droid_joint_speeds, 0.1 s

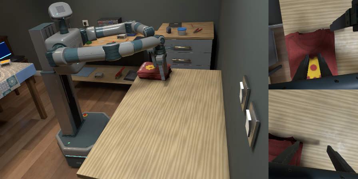R joints 97 12 -100 59 -86 82 -125, 790 -82 877, 14 -2 -99, -15 -99 0, 100. L joints 93 20 -87 82 -96 89 53, 715 71 893, 15 -2 -99, -15 -99 0, 30. Torso joints 589. Base. Camera 866 -1427 1572, -20 84 -51, 98 17 -10

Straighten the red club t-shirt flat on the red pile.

[0.00, 0.00, 0.00, 0.00, 0.00, 0.00, 0.00, 0.22, -0.06, 0.01, -0.03, 0.03, -0.05, -0.05, 0.03, 0.77, 0.000, 0.000, 0.000, 0.00]
